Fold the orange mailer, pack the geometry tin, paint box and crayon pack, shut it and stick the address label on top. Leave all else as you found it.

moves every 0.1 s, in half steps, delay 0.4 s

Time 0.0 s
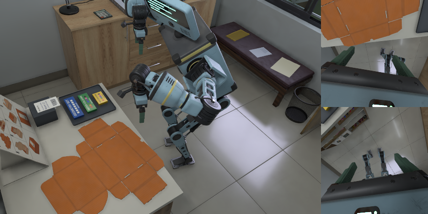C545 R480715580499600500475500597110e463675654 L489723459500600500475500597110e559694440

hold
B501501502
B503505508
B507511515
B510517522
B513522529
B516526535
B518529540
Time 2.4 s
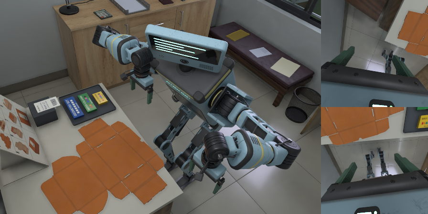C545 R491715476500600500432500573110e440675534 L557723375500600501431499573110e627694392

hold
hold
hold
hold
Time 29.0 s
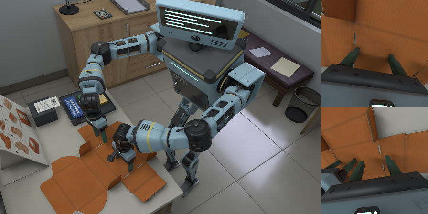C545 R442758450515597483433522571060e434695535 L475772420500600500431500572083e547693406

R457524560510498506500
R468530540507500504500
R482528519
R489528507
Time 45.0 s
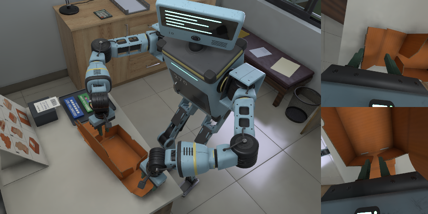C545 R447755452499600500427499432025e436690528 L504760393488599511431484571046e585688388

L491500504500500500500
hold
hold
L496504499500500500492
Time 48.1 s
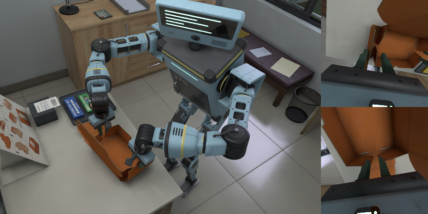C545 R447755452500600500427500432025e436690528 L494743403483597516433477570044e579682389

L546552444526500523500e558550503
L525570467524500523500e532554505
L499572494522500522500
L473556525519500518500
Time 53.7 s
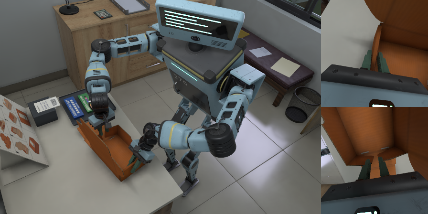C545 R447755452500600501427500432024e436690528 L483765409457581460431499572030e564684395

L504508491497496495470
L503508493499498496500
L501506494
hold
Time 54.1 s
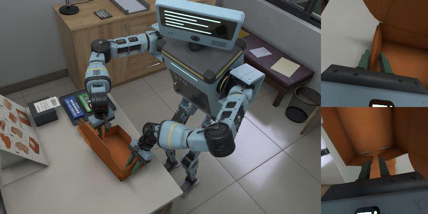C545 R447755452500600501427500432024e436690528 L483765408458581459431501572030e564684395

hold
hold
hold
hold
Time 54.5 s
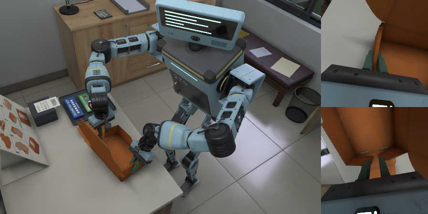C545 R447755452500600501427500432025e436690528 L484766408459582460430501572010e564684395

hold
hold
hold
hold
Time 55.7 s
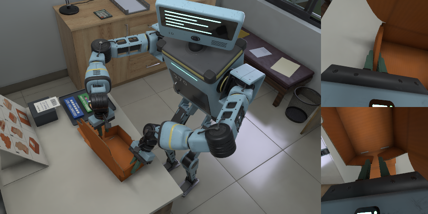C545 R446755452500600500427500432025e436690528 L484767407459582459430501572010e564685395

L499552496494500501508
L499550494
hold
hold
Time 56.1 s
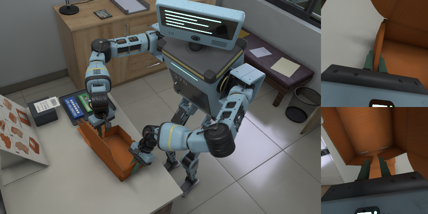C545 R447755452499600500427499432027e436690528 L485769408461584461430500571010e564685395

hold
hold
hold
hold
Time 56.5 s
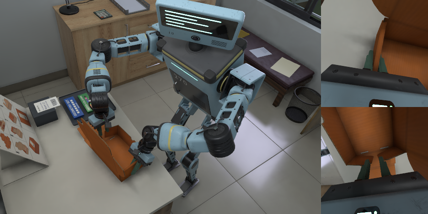C545 R447755452500600500427499432027e436690528 L485769408462584462430501572010e563685395

hold
hold
hold
hold
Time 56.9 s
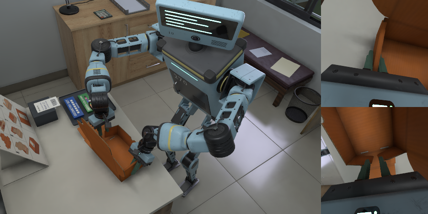C545 R447755452500600500427499432026e436690528 L485769408462584462430501572010e563685395

hold
hold
L500546492
L504544491
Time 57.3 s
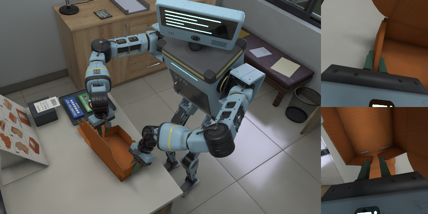C545 R447755452500600500427499432026e436690528 L485769408462584462430501572010e563685395

hold
hold
hold
hold
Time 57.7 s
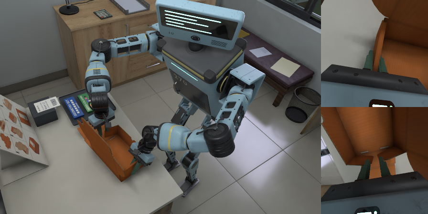C545 R446755452500600500427500432026e436690528 L485769408462584462430501571010e564685395

hold
hold
hold
hold
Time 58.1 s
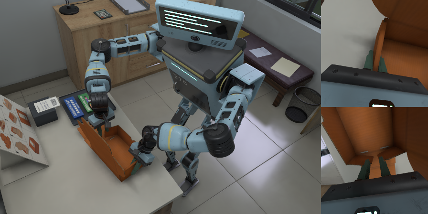C545 R446755452500600500427500432026e436690528 L485769408462584461430501571010e563685395

hold
hold
hold
hold
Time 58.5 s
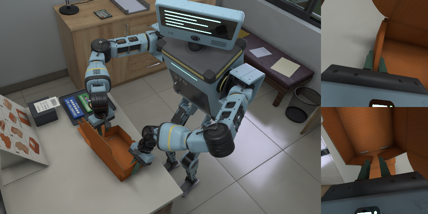C545 R446755452500600500427500432026e436690528 L485769408462584461430501571010e563685395

hold
hold
hold
L504548493
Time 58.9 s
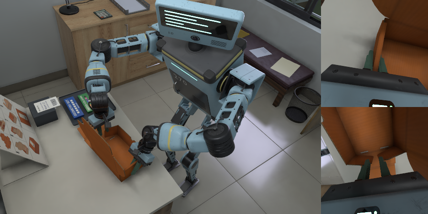C545 R446755452500600500427500432026e436690528 L485769408462584461430501571010e563685395

L504552493
hold
hold
hold
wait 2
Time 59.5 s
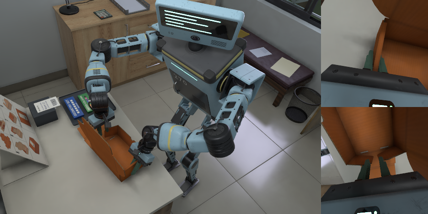C545 R446755452500600500427500432026e436690528 L485769408462584462430501571010e563685395

hold
hold
hold
hold
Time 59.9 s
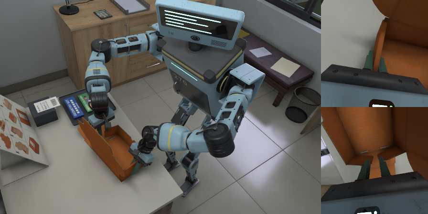C545 R446755452500600500427500432026e436690528 L485769408462584462430501571010e563685395

hold
hold
hold
hold
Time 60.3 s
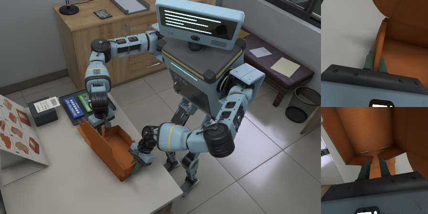C545 R446755452500600500427500432026e436690528 L485769408462584462430501571010e564685395

hold
R508506492 L502540491491500506490
R514504490500500498534 L502530491
R507488503501508498500 L502528491
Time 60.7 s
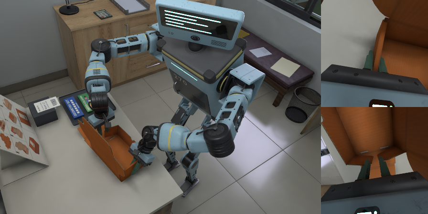C545 R446755452500600500427500432026e436690528 L485769408462584462430501571010e564685395

R492476520501520496500
R481482531501540494500 L504528489
R476496538500558492500
R475506543500566492500e483500551
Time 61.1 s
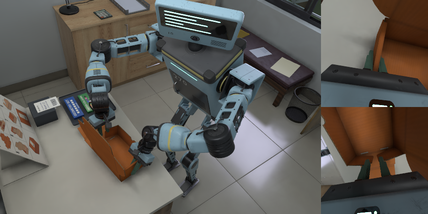C545 R448754452500600499426499432040e436689528 L485769408462585463430501572009e564685395

R475506543500566492500e485498551
R474508539500566492500e487502550
R473512535502566491500
R470512532502566491500
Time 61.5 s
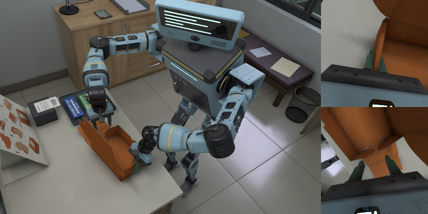C545 R444751460504600499408504461060e433689538 L485769408462584462430501571009e564685395

R466514529500564492500
R460520522500566492500
R457524516500566492500e498508525
R460528512500560492500e499506521
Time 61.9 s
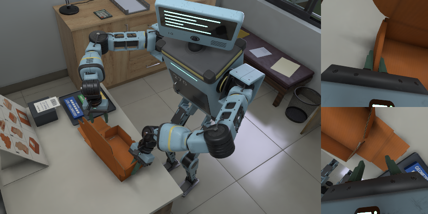C545 R438752469509599495401510511060e430690549 L485769408462585462430501571009e564685395

R466534506501552494500
R480550503501532498500
R493554496500510500500
R507538486
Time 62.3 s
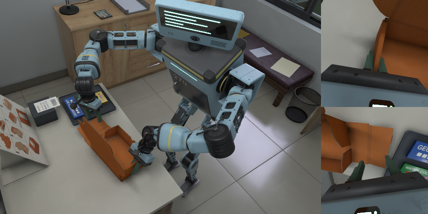C545 R429756474512599490419516557060e429692556 L485769408462584462430501571009e564685395

R515516478
R518494479
R516476482
R516470482
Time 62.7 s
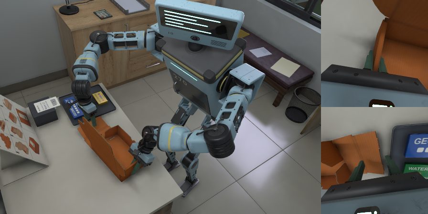C545 R426766474512598487433517572060e430696555 L485769408462585462430501571009e564685395

R516474482500498498483
R514480482
R513488485500500498472
R507498488
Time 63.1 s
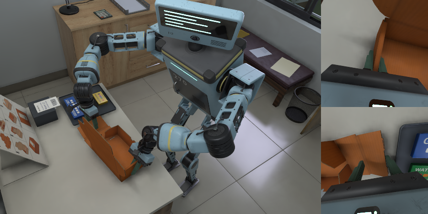C545 R429763471511599488433517572061e430695553 L485769408462585462430501571009e564685395

R504506491500500498478
R504504493
R506500492500500500487
hold
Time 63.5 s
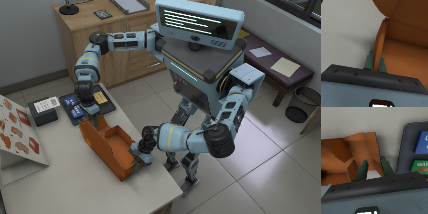C545 R431759468511599488433517572026e430694551 L485769408462585462430501571009e564685395

R496502499500500500500
hold
hold
hold
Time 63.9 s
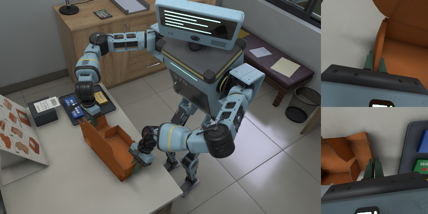C545 R433759467512598487432517572002e430694550 L485769408462585462430500571009e564685395

R499480496e499482496
R504458491e500472490
R510448483e501472487
R517448475
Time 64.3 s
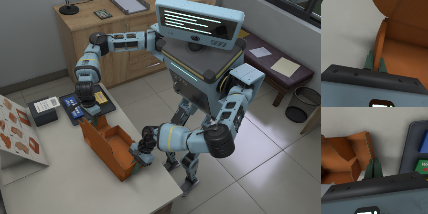C545 R433759467513598487432519571002e430694550 L485769408463585462430501571009e564685395

R524454470
R529462464
R527474465
R524486470500502500522
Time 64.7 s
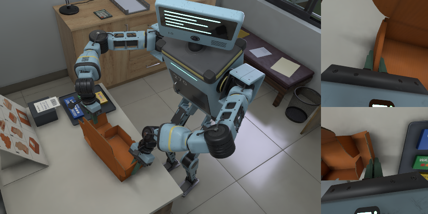C545 R435750465512598487432518571002e430688548 L485769408462585463430500571009e564685395

R514494480
hold
hold
R494502501497500497520
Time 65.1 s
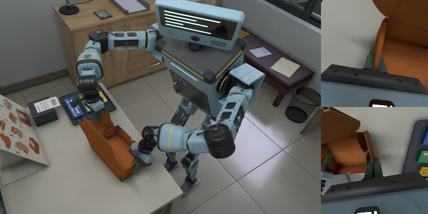C545 R441742458512599488432517571002e432686541 L485769408462585462430500571009e564685395

R473494525484500483500
R448488551468500470528e482524607
R434498567466500469500
R434512567471500472500
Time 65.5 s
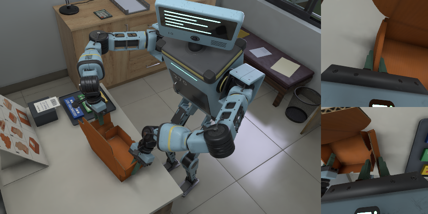C545 R442742457512598487433517572031e432686541 L485769408463585462430501571009e564685395

R442534559476500475500
R448550551476500477500
R472566527476500477500
R496572501477500479500
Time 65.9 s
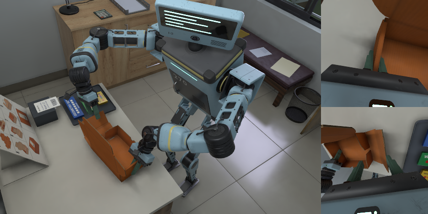C545 R431741469531590468439545565066e429693564 L485769408463585462430501571009e564685395

R524556470481500482500e506538492
R543530449487500487500
R548502443490500492500
R549480445492500494500
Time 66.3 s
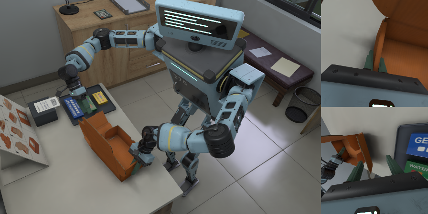C545 R423753478546575452449566555066e431704573 L485769408463585462430501571009e564685395

R548476443495500495500
R547482439495500495500e498498467
R543492438497500503500
R539504439499502513500 L500528492489502507500
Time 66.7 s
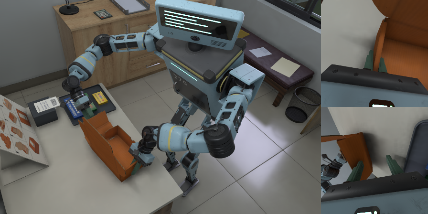C545 R432756468552565445455576547066e432708568 L485769408463585462430501571009e564685395

R536516444502502524500
R529524450504502534496
R516524465507504539500
R506522480511508545495
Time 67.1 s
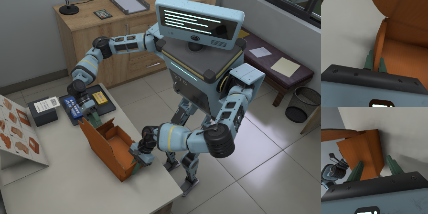C545 R442753455552563442455578544066e431708560 L485769408463585462429501571009e564685395

R498522490516512552500e496440464
R495522495520516557493e499442453
R492522500520518559500
R491524504518522557492
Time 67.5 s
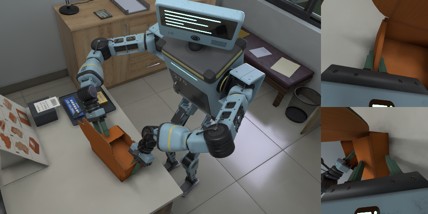C545 R448757446532576444438562548060e431701553 L485769408463585462429501571009e564685395

R491526504512524553500
R491530504507522548497
R487520507505514532500
R484506512504508516490
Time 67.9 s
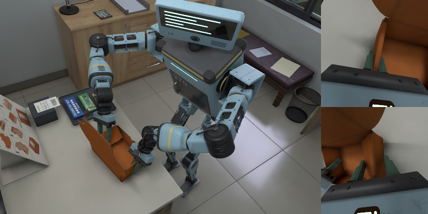C545 R448761446490588453426525562047e432692541 L485769408463585462430501571009e564685395

R484500510504504507500
R485496506503502503466
R486496503
hold
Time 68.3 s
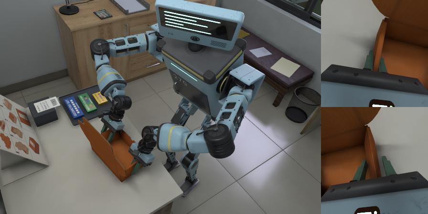C545 R447765448460582460431501572038e434694533 L485769408463585463430501571009e564685395

hold
hold
hold
hold
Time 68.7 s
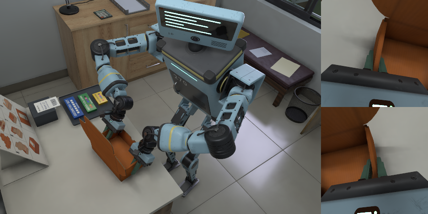C545 R446765449458582462431499573009e434694534 L485769408461584463431500572009e564685394

hold
hold
hold
R491510498500502500508
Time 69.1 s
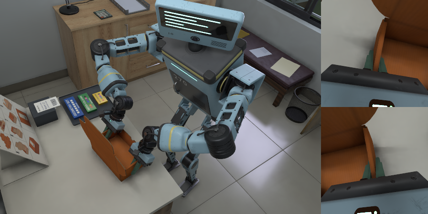C545 R446765449458582462431498573008e434694533 L485769408461584463431500572009e564685394

R493522497e503508495
R494530499e504510493
R494536501500502502508
R493544504502502501500
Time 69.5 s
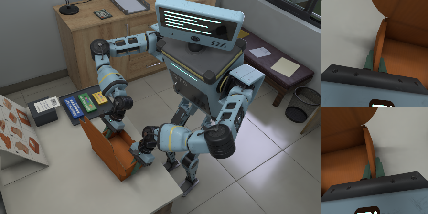C545 R446765449458582462431498573008e434694534 L485769408461584463430500572009e564685395

R493548504
R492544502501500504508
hold
hold
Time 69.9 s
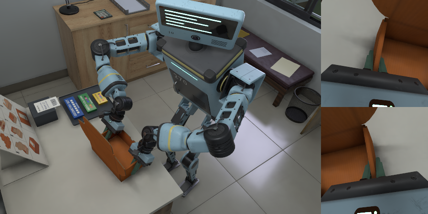C545 R446767449459582461432500573009e434695533 L485769408462585463430501572009e564685395

hold
hold
hold
R491518498496502507520 L498514490489500507521
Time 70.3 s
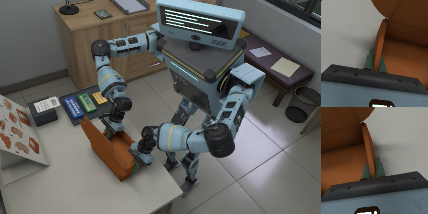C545 R446768449460584463431499573009e435695533 L485769408463585463430501572009e564685395

R493498496496502507524 L494502493489500507525
R495494495 L494500493
R496498493495500505500
R497502497 L497506497
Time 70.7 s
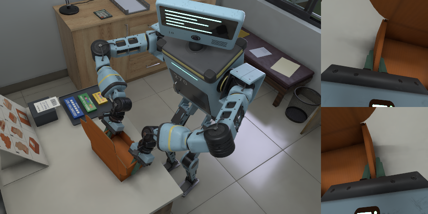C545 R446768449460584463431499573009e434695533 L485769408463585463430501572009e564685395

R498498500500498500500 L498504499496500501500
R505476505509494494500e499470502 L503482505504506493500e500476500
R511450512519488485500 L511456512512512481500e510448500
R513426522530484479500 L520428514518516471500
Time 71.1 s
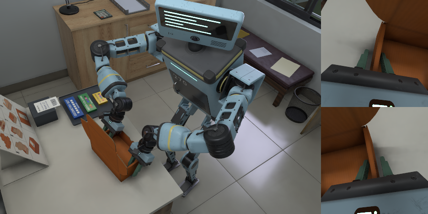C545 R446767448458582462432498573033e434695533 L484768407461583460430502572034e564685395

R508418533535478475534 L528418514521522468510
R476438547528464481500 L533424492517540484500
R446468560520454489500 L539442466509554502500
R433484563513454495500e491498547 L541454449505558513500e616498470
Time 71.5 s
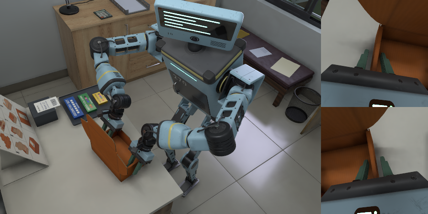C545 R447759451466589469427496568033e434685535 L486761409467589467435504576034e566676395

R430490560512456497500e490496570 L539458446504558516500
R432494559510458498500e493500565 L531462449504558516500
R434494559510460498500e497498556 L520462454504556516500
R434496561512460497500e498498527 L509462459504556516500e550540492
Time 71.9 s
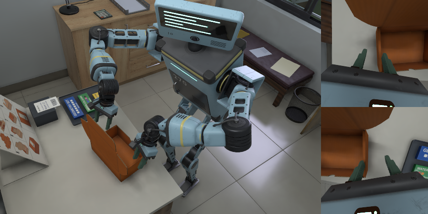C545 R440747462483597480410493544067e431680548 L494746405467593486463500593044e585671390

R433504563512456497500e500508545 L491454463502558516500e520558491
R432514568512452497500e500518545 L480454466502562516500e488560493
R432522568510452500500e500514537 L459444473504564518500e448536498
R435542573512454499500e501518531 L446452480504564518500
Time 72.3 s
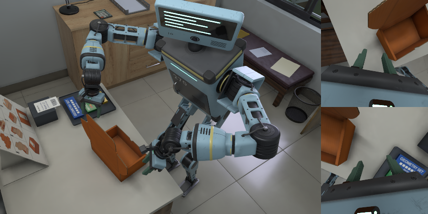C545 R425745475491598484401493514067e430679561 L499736394453588507505495600044e602676388

R437546572514454497500 L445452484502556516500
R440550570512454497500 L456460488501544514500
R453548561510460500500 L478482493502524508500
R464534546508468500500 L493496497500508502500
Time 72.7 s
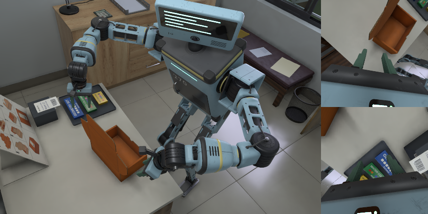C545 R410749490497599490403495478067e430683570 L493725387451581532550496586044e592685387

R481518523504482501500 L501500498
hold
hold
R500500500 L500502500
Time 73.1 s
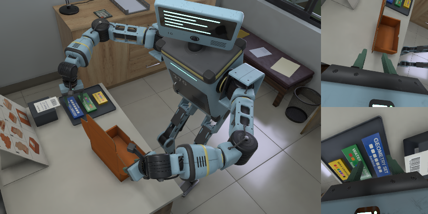C545 R398759504500600499414499448067e430687573 L485718385455577546572500570044e581685389

hold
hold
L502500501
hold
L502498501
